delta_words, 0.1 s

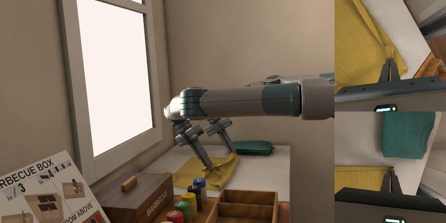R 287 435 1624, 42 90 -15, 84 -44 -31, 4. L 137 412 1362, 48 86 -17, 55 -45 -71, 4. Base. Camera 1258, -1 13 99, 100 8 0

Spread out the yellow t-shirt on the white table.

R left 3 down 8 away 1 tipnear 1 tipright 2 open 1 L left 8 down 25 away 4 cw 3 tipright 3 open 1 B500500500
